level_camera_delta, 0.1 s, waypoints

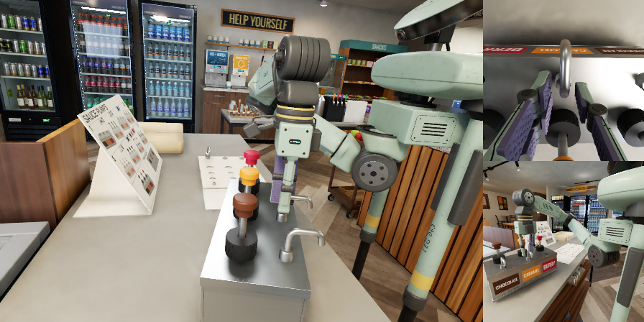R 97 228 447, 0 100 -3, -7 -3 -100, 26. Base. Camera 397, 3 34 94, 100 -8 0

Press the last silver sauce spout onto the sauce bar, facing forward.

R503461515500501501500 B500500500
